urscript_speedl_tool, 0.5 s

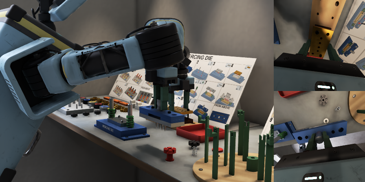R 74 242 1268, 1 100 0, 51 0 -86, 24. L 161 311 1577, 0 100 -1, 87 0 50, 56. Base. Camera 384, 0 15 99, 100 0 0

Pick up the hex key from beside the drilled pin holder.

speedl(in_tool([0.000, 0.000, 0.000, 0.00, 0.00, 0.00]), a=5) # right
rq_move(254) # right
speedl(in_tool([0.041, -0.150, -0.084, 0.00, 0.00, 0.00]), a=5) # left
rq_move(149) # left
set_base([0.000, 0.000, 0.000])
